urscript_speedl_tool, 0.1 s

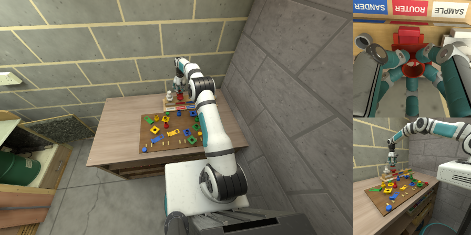R 26 689 776, 0 100 -1, -72 0 69, 25, tips 0 -19 146, 20 -6 146, 13 17 146, -12 17 146, -18 -5 146. Base. Head -7 54. Camera 876, 0 81 58, 100 0 0

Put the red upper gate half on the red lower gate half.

speedl(in_tool([-0.010, -0.004, 0.087, 0.00, -0.01, 0.04]), a=5)
rq_move(238)
set_thumb([0.000, 0.000, 0.000])
set_index([0.000, 0.000, 0.000])
set_middle([0.000, 0.000, 0.000])
set_ring([0.000, 0.000, 0.000])
set_little([0.000, 0.000, 0.000])
set_base([0.000, 0.000, 0.00])
set_head([0.00, 0.00])
